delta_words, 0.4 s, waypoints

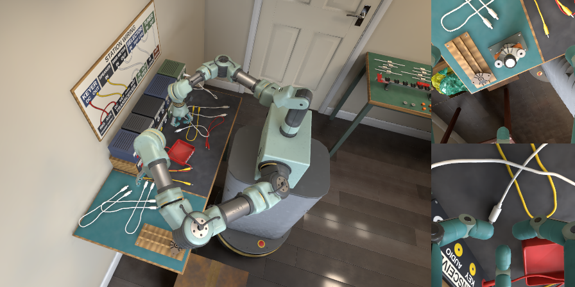R -132 1107 881, 0 100 0, 39 0 -92, 24, tips 0 -20 133, 17 10 133, -17 10 133. L -161 880 426, 0 100 0, 23 0 97, 142, tips 0 82 147, 71 -41 147, -71 -41 147. Base. Camera 1190, 4 83 56, 100 -5 0

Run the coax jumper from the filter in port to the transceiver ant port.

R down 85 away 2 ccw 4 open 1t500500500i500500500m500500500 L right 0 tipaway 0 B500500500
